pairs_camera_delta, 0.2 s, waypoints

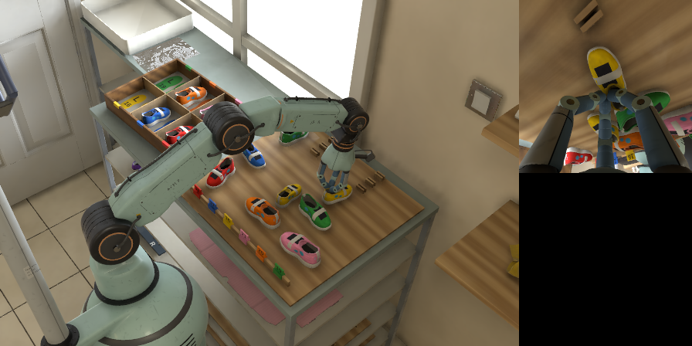R 205 36 1748, -14 74 66, -42 56 -71, 1, tips 0 -8 146, 9 6 147, -6 2 146. Base. Camera 2144, 1 -70 -71

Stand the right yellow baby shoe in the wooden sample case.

position x=+0 y=-19 z=-19 grip=-1 thumb thumb_x=+0 thumb_y=+9 thumb_z=-5 index index_x=-14 index_y=-8 index_z=-9 middle middle_x=+12 middle_y=-6 middle_z=-8 | base forward=+0 left=+0 turn_left=+0.0
